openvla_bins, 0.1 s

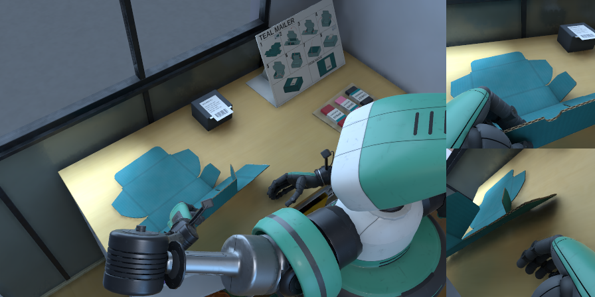R 182 159 1337, -66 70 -27, -63 -33 70, 62, tips 15 9 125, 21 86 125, 4 86 125, -13 86 122, -28 88 109. L -68 198 1203, 46 25 85, 66 55 -52, 0, tips 16 -39 124, 21 -51 125, 5 -51 123, -12 -52 120, -27 -56 108. Base. Camera 1205, 0 -62 -78

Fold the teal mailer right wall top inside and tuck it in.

124 126 130 128 128 128 166 128 128 128 128 128 128 128 128 128 128 128 128 128 128 128 128 128 128 128 128 128 1 128 128 128 128 128 128 128 128 128 128 128 128 128 128 128 128 128 128
